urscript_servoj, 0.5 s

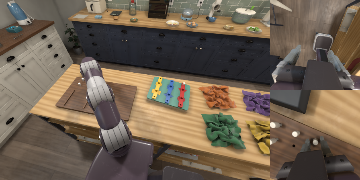R joints 52 58 17 51 -2 43 6, 418 -652 52, 11 -18 -98, -83 -55 0, 36. L joints 10 -2 18 128 0 36 -10, 317 231 186, 0 0 -100, 0 -100 0, 94. Torso joints 722. Base. Head -78 51. Camera -43 -76 752, 13 -61 -78, -98 -21 0
servoj([0.9058, 1.0054, 0.2960, 0.8820, -0.0303, 0.7484, 0.0963]) # right
rq_move(156) # right
servoj([0.1687, -0.0311, 0.3076, 2.2322, 0.0018, 0.6340, -0.1701]) # left
rq_move(0) # left
set_torso([0.722])
set_base([0.000, 0.000, 0.0000])
set_head([-1.3626, 0.8957])

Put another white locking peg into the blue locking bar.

servoj([0.9059, 1.0054, 0.2949, 0.8815, -0.0307, 0.7513, 0.0963]) # right
rq_move(242) # right
set_base([0.000, 0.000, 0.0001])
